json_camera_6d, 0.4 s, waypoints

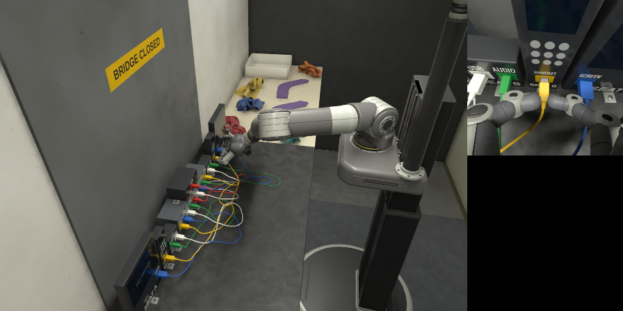R -62 9 1718, -69 45 56, 23 -60 77, 8, tips 0 -18 159, 30 126 155, 0 13 161, -30 126 155. Camera 1047, -3 -82 -58
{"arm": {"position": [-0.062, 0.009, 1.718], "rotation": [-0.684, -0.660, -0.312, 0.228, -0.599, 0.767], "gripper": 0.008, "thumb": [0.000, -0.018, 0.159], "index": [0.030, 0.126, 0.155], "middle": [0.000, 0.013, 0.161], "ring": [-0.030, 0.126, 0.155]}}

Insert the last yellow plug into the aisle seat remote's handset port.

{"arm": {"position": [-0.073, 0.010, 1.722], "rotation": [-0.683, -0.660, -0.314, 0.227, -0.600, 0.767], "gripper": 0.000, "thumb": [0.000, -0.007, 0.152], "index": [0.030, 0.126, 0.155], "middle": [0.000, -0.004, 0.151], "ring": [-0.030, 0.126, 0.155]}}
